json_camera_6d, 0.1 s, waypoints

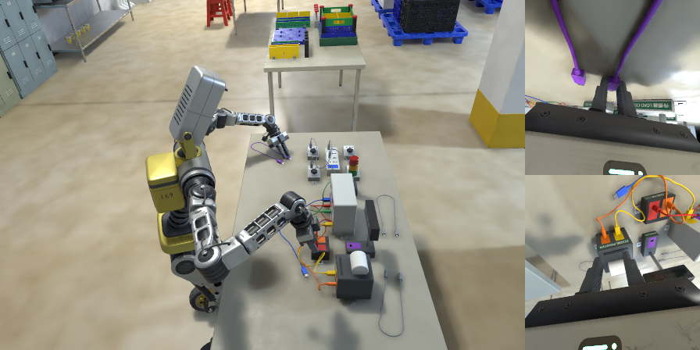R 169 227 1291, 38 68 62, 2 -68 73, 34. L 126 -103 2102, 46 88 9, 74 -44 50, 16. Base. Camera 1208, -7 -80 -60
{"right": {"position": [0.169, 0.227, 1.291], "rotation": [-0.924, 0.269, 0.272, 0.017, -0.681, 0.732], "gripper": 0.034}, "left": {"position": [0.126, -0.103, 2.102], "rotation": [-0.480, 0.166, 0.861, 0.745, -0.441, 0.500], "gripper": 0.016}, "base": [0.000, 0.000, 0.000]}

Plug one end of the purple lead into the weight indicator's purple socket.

{"right": {"position": [0.169, 0.227, 1.291], "rotation": [-0.923, 0.272, 0.273, 0.015, -0.682, 0.731], "gripper": 0.034}, "left": {"position": [0.126, -0.102, 2.102], "rotation": [-0.485, 0.161, 0.859, 0.744, -0.440, 0.503], "gripper": 0.000}, "base": [0.000, 0.000, 0.000]}
